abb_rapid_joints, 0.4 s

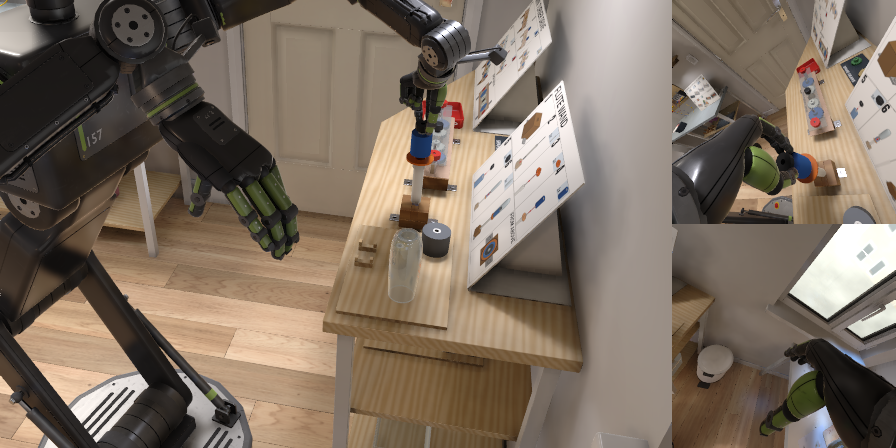R joints 104 53 -71 115 -102 97 -121, 461 -205 1203, 0 0 -100, 100 0 0, 96, tips 15 -12 123, 21 106 124, 4 106 125, -13 107 122, -28 104 102. L joints 115 47 -128 80 90 -106 147, 479 437 1037, 1 0 -100, 54 -84 1, 24, tips 15 -24 124, 24 -59 125, 6 -67 125, -10 -40 66, -21 -39 60. Torso joints 461. Base. Camera 785 -693 1623, -32 74 -59, 91 42 3
T_ROB_R: MoveAbsJ [104.3,52.9,-70.6,115.2,-101.8,96.6,-120.7], vmax, fine, tool0;
T_ROB_R: g_MoveTo 96.0;
T_ROB_R: Set_thumb [14.9,-12.0,123.1];
T_ROB_R: Set_index [21.1,105.6,124.2];
T_ROB_R: Set_middle [3.9,106.3,125.3];
T_ROB_R: Set_ring [-12.6,106.7,121.6];
T_ROB_R: Set_little [-28.1,104.4,102.2];
T_ROB_L: MoveAbsJ [114.8,47.5,-127.8,80.1,90.1,-105.8,146.8], vmax, fine, tool0;
T_ROB_L: g_MoveTo 24.3;
T_ROB_L: Set_thumb [15.3,-24.1,124.2];
T_ROB_L: Set_index [23.6,-59.3,125.3];
T_ROB_L: Set_middle [6.2,-67.4,125.4];
T_ROB_L: Set_ring [-9.6,-39.7,66.2];
T_ROB_L: Set_little [-21.2,-38.8,59.5];
Set_torso [461.0];
Set_base [0.0,0.0,0.0];

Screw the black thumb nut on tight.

T_ROB_R: MoveAbsJ [104.3,52.9,-70.6,115.1,-101.9,96.5,-120.7], vmax, fine, tool0;
T_ROB_L: MoveAbsJ [119.0,63.7,-124.6,104.5,64.9,-90.3,109.4], vmax, fine, tool0;
T_ROB_L: g_MoveTo 20.5;
T_ROB_L: Set_thumb [15.2,-24.1,124.1];
T_ROB_L: Set_index [23.7,-51.3,125.5];
T_ROB_L: Set_middle [6.2,-67.1,126.1];
T_ROB_L: Set_ring [-9.6,-39.7,66.3];
T_ROB_L: Set_little [-21.0,-38.8,59.5];
